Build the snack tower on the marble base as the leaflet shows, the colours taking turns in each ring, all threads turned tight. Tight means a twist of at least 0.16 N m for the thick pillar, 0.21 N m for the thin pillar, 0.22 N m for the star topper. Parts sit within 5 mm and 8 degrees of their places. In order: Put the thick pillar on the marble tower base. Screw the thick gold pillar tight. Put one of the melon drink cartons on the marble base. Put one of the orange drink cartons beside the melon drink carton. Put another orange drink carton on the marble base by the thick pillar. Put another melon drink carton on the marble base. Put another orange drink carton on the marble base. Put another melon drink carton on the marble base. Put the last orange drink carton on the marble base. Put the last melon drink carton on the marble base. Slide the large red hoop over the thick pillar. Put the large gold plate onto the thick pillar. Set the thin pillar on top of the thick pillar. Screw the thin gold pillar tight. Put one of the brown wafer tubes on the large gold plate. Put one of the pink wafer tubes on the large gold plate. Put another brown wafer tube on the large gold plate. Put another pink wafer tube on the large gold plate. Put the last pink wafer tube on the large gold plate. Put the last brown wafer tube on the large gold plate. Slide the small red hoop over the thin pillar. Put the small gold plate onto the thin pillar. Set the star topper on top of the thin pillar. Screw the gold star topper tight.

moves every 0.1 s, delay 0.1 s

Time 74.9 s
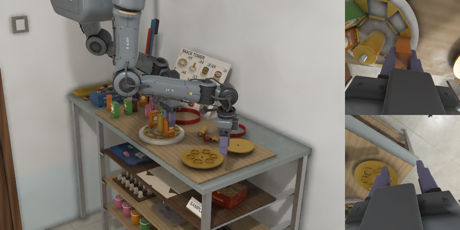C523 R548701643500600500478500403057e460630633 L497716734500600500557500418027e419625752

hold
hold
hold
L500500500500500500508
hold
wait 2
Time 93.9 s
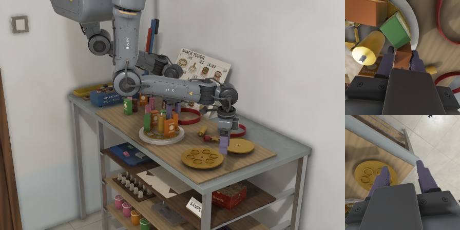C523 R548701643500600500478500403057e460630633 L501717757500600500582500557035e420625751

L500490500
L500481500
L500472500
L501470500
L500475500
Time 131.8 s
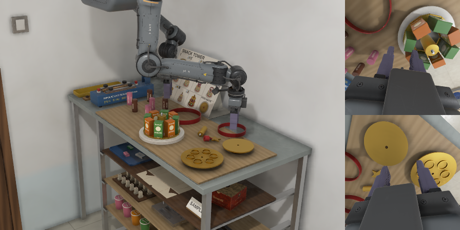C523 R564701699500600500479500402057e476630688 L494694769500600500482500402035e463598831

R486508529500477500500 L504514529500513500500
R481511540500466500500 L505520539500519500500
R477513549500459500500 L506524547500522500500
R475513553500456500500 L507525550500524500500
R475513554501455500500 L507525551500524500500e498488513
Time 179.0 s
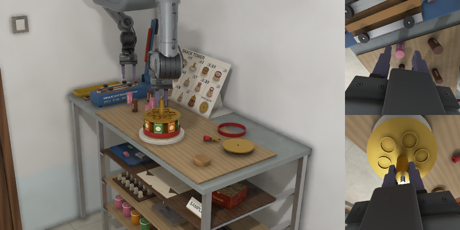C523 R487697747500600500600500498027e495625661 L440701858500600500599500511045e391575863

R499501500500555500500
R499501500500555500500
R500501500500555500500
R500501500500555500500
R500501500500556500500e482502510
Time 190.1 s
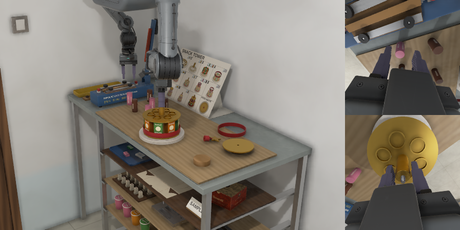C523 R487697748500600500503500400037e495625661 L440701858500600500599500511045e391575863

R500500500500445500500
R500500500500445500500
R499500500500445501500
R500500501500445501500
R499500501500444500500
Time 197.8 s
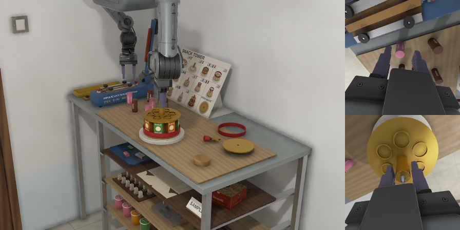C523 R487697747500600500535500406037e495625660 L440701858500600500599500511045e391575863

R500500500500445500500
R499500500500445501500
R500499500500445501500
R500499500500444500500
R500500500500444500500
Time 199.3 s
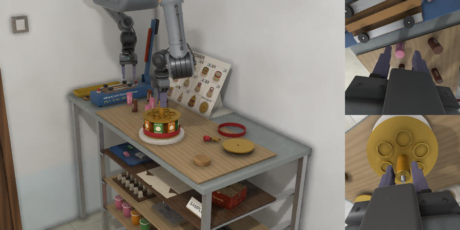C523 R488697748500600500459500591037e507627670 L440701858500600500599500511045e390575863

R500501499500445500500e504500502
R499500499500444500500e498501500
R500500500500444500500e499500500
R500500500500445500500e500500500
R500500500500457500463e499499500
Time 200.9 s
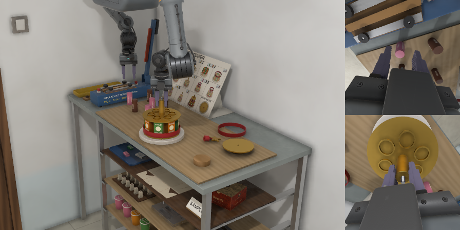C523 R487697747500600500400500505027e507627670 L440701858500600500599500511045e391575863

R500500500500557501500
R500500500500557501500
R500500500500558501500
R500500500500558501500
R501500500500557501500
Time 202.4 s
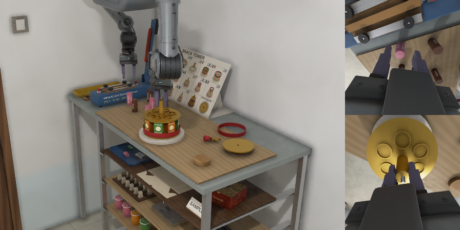C523 R488697748500600500594500466027e496625660 L440701858500600500599500511045e391575863

R500500500500557501500
R500500500500557501500
R500500500500557500500
R500500500501557500500
R500500500501557500500e473500511
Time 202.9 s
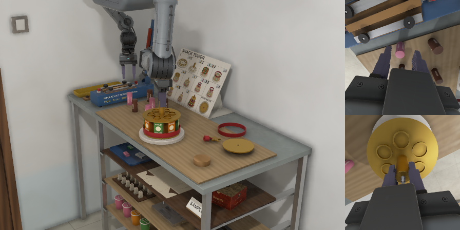C523 R488697747500600500512500401027e488627667 L440701858500600500599500511045e391575863

R499500500500558500500e482500506
R499500500501557500500e491499500
R499500500501557500500e497500498
R500500500500557500500e500500498
R500500500500549500500e496499499
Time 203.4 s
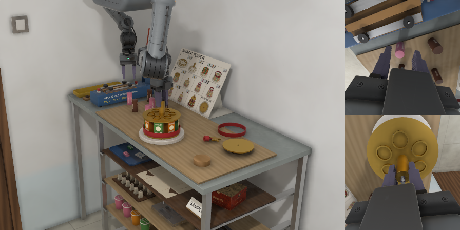C523 R488698747500600500417500444027e482627670 L440701858500600500599500511045e391575863

R500500500500534500500e496499500
R500500500500523500500e500500500
R500500500500516500500
R500500501500509500500e499501501
R500500501500504500500
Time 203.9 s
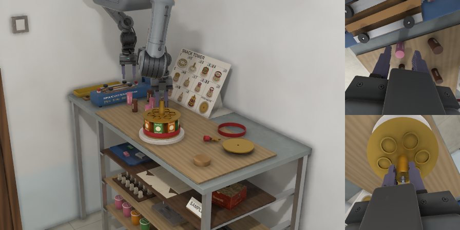C523 R488698747500600500400500491027e481626669 L440701858500600500599500511045e391575863

hold
hold
R500500501500501500515
hold
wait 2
R500500500
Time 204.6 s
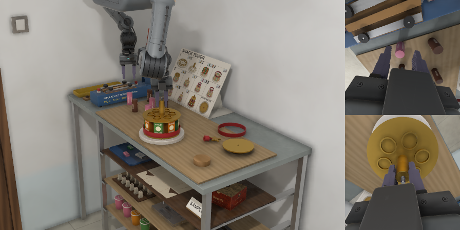C523 R488697747500600500400500492032e481627670 L440701858500600500599500511045e391575863

R500500499500501500500
R500500499500499500500
R500498500500492500500
R500494501500482500500
R501490501500467500500
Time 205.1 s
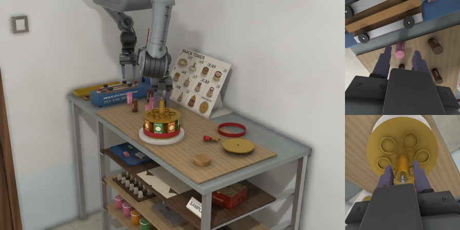C523 R487697747500600500401500488042e483627669 L440701858500600500599500511045e391575863

R500486500500455500500
R500485499500451500500
R500485499500451501500
R500487500500458501500
R500490500500467500500 L500500500
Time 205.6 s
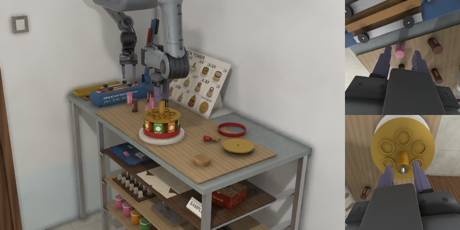C523 R488690747500600500440500420042e502626666 L440701858500600500599500511045e391575863

R500493500500478500500
R500495500500486500500
R499498500500493500500
R500498500500497501500
R502493499
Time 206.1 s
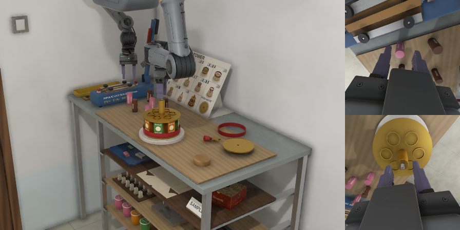C523 R488686747500600500476500403042e507625665 L440701858500600500599500511045e391575863

R507488497500500500500
R521491490
R532497482
R542505477
R549510475
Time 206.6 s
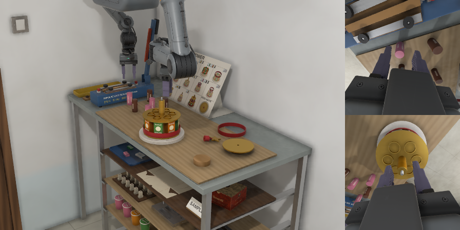C523 R496683743500600500477500403042e506623659 L440701858500600500599500511045e391575863

R552512473
R553513472500500499500
R553514471
R553513471
R553513471
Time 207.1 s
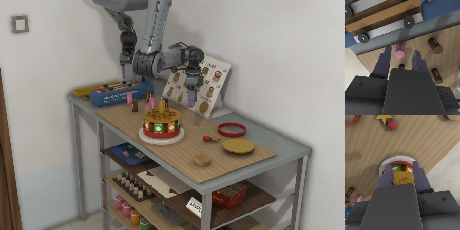C523 R524689728499600501478500403042e474622660 L440701858500600500599500511045e391575863

R553513472
R553513473
R553512473
R552512473
R549512475
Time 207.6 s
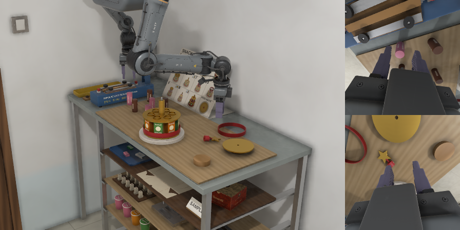C523 R553696712500600500478500403042e471627683 L440701858500600500599500511045e391575863

R542510480
R533507485
R522504490
R514503493
R507502496
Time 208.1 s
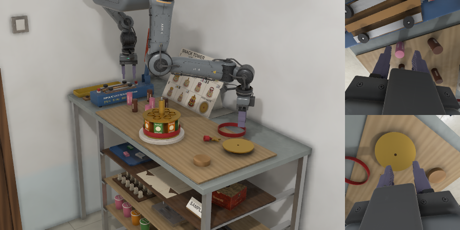C523 R574700701500600500477500403042e486630692 L440701858500600500599500511045e391575863

R504501498
hold
hold
hold
B496499500
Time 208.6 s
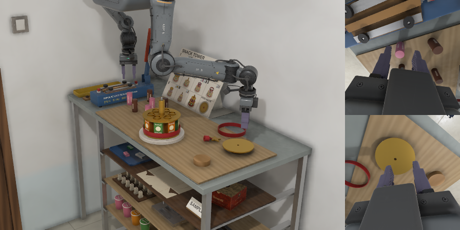C523 R576701700500600500477500403042e488630693 L440701858500600500599500511045e391575863

B484496500
B468493500
B456491499
B453490499
B459491500
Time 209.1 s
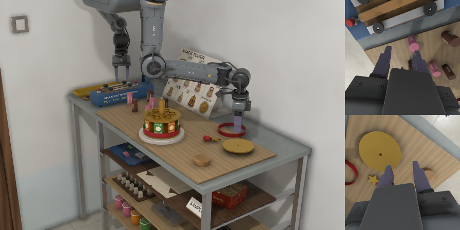C523 R565701689500600500477500403042e480630683 L430701847500600500599500511045e382575854

R501499501500499500500 B472494500
B489498500
hold
hold
hold
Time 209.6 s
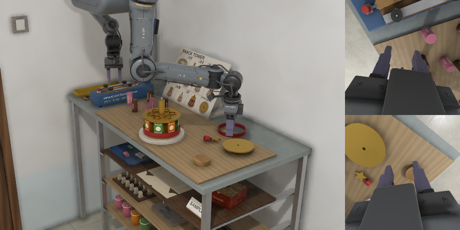C523 R558701682500600500478500402042e471630674 L423701840500600500599500511045e373575845

hold
hold
L504501497500507500497
L510503493500515500500
L519506487500527500500
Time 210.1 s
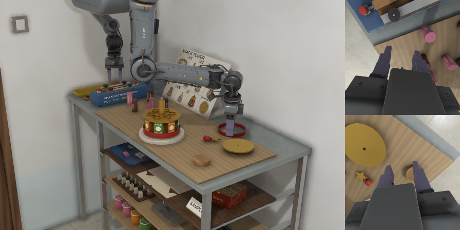C523 R558701682500600500478500402042e471630674 L424701839500600500600500503045e374575845

L526508482500538500500
L531509479500544500500
L531509478500547500500
L530508479500546500500e528516500
L528508480500542500500
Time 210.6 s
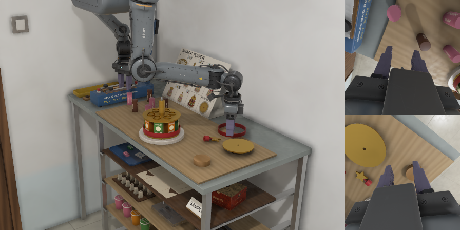C523 R558701681500600500478500402042e471630674 L439706828500600500573500432042e384585844

L524507485500534500500
L517505488500526500500
L511503492501518500500
L506502495500511500500
L503501497500506500500
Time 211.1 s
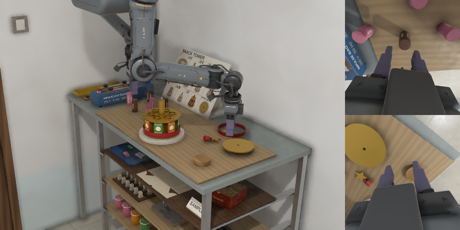C523 R558701682500600500478500402042e471630674 L449709822500600500531500405042e395590843

L502501499
hold
L500500500500500500500
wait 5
L500500501
hold
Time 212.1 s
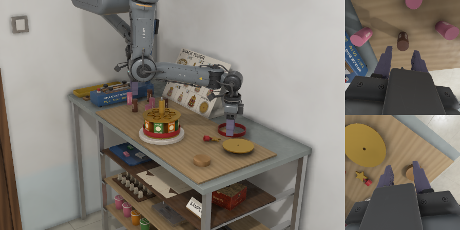C523 R558701682500600500478500402042e471630674 L450709821500600500526500403042e396591843

hold
hold
L500509499
L500519499
L500525498
L501527500
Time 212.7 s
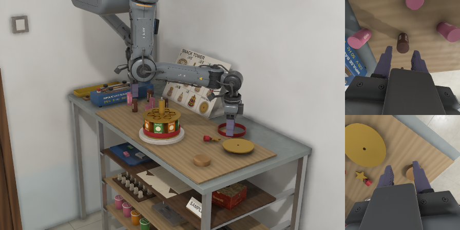C523 R558701682500600500478500402042e471630674 L450713821500600500526500403042e397593842

L500523500e510510493
L500515499500500500497
L500508501
L500504500
hold
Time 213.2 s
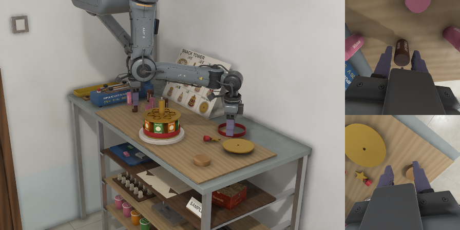C523 R558701682500600500478500402042e471630674 L450724821500600500526500403042e402598838

hold
L500500500
hold
hold
L500500500499500500497
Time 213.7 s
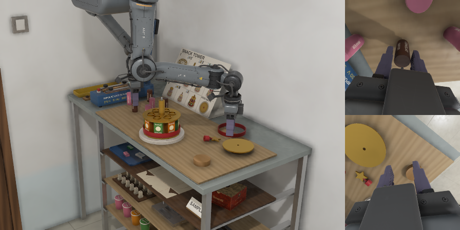C523 R558701682500600500478500402042e471630674 L450724821500600500526500403039e402599838

hold
L500500500500500500497
hold
L500500500500500500497
hold
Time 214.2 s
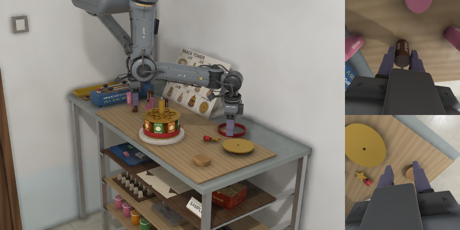C523 R558701681500600500478500402042e471630674 L450724821500600500526500403030e402599838

L500500500500500500497
hold
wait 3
L500491500
L501480498
L505466494
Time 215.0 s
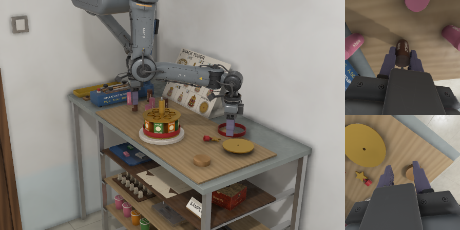C523 R558701681500600500478500402042e471630674 L450721820500600500526500403029e401598839

L510456486500501500500
L517458475500502500500
L523464466500503500500e518500502
L529471458500503500500e529507497
L531476456500503500500
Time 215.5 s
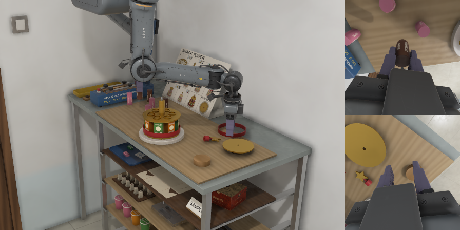C523 R558701681500600500478500402042e471630674 L459700808500600500523500403029e401593843

L530480455500503501500
L530480455500503501500
L531479455500503500500e549510482
L531479454500503500500e560497485
L531480454500503500500e569484485
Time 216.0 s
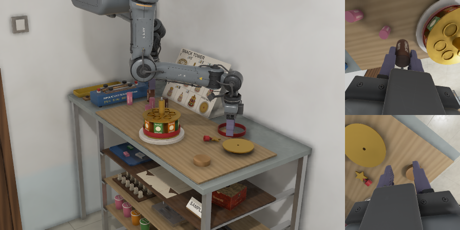C523 R558701682500600500478500402042e471630674 L476688783500600500517500401029e424600835

L531480456500503501500e571476481
L530479456500503501500e570469475
L529480456e565465471
L526484461500502500500e551472469
L522488467499503500500e536480471
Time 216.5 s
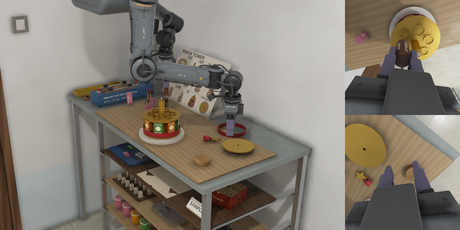C523 R558701682500600500478500402042e471630674 L493677758500600500512500401029e461586823

L516494476e524485477
L511501485500501500500e514493484
L504507492
L501509497
L500507501
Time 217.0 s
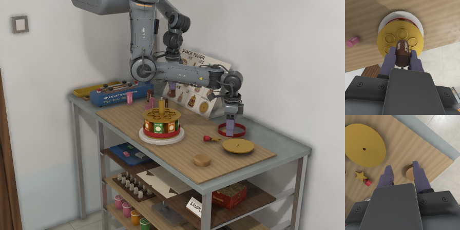C523 R558701681500600500478500402042e471630674 L499677748500600500509500400029e474580811

L500504500
L500502500
hold
hold
hold
L499508500
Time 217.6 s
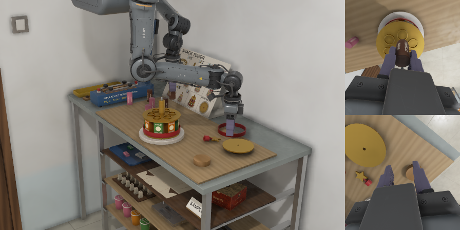C523 R558701681500600500478500402042e471630674 L499679749500600500509500400029e473581811

L499518500
L499527500
L499531500
L499527500
L500520500e499507494
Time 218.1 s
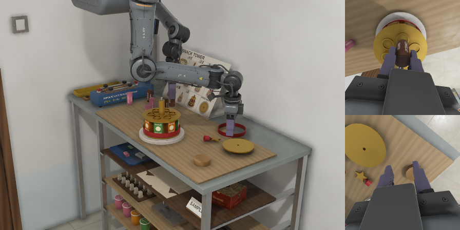C523 R558701682500600500478500402042e471630674 L499688749500600500509500400029e471587808

L500515500
L501511500
L500507500
L500503500
L500501500
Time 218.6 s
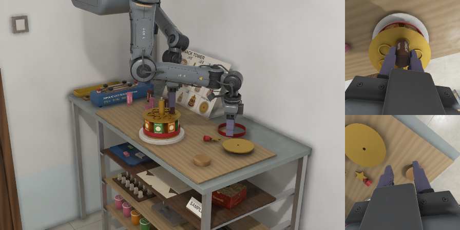C523 R558701681500600500478500402042e471630674 L499698749500600500509500400029e470590806

hold
hold
L500500500500500500508
hold
hold
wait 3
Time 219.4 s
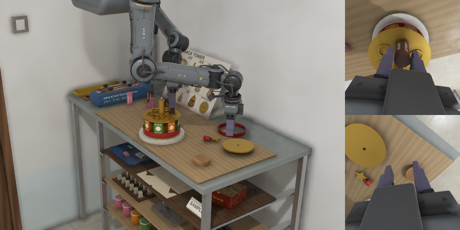C523 R558701682500600500478500402042e471630674 L499698749500600500509500400037e470591806

L500495500
L500487500
L500476502
L498464504e504481514
L494463510500500500505
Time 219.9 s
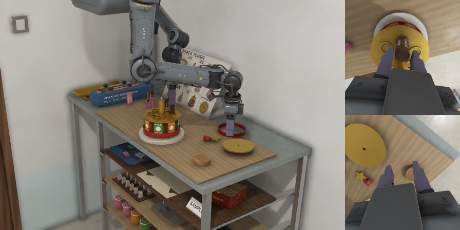C523 R558701681500600500478500402042e471630674 L499692749500600500509500400037e471588808

L490475518
L484493527
L479510535
L475522541e472502531
L474527543e469502530
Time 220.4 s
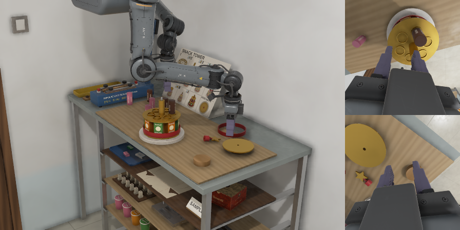C523 R558701681500600500478500402042e471630674 L493682758500600500509500400042e465582822

L475528543e468503527
L474530543e467503525
L474529542e468503521
L475527541e470502518
L479524536e475501514
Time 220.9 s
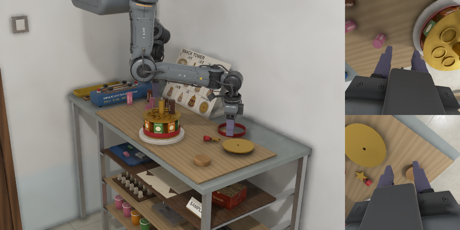C523 R558701682500600500478500402042e471630674 L478699784500600500509500400042e447584836

L484519528
L489514520
L492509513
L496505507
L498502504
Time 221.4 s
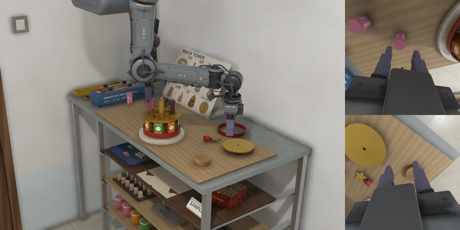C523 R558701682500600500478500402042e471630674 L469708799500600500509500400042e438584841

L499501502e495503500
hold
hold
hold
L500509500500501500500
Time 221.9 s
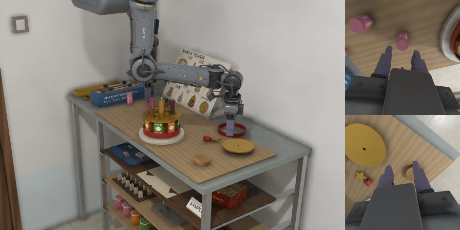C523 R558701681500600500478500402042e471630674 L469709800500600500509500400042e436585841

L500518500
L500525499
L500528500
L500523500
L500515500500500500497
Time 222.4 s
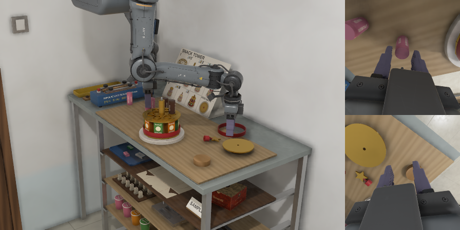C523 R558701682500600500478500402042e471630674 L469719800500600500508500400042e437592837

L501508501
L500504500
hold
L500500500500500500497
hold
